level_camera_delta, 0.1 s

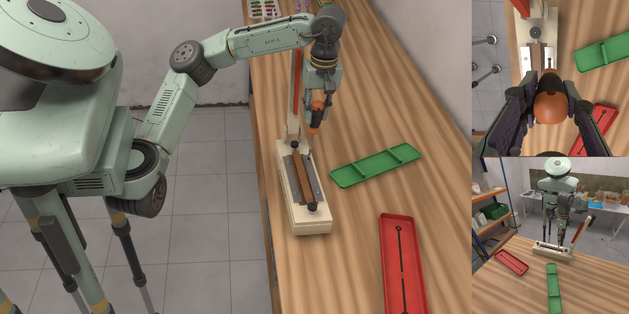R 201 651 870, 0 100 0, 100 0 8, 31. Base. Camera 889, -1 68 73, 100 1 0

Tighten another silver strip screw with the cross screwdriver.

R501502499500555500491 B500500500
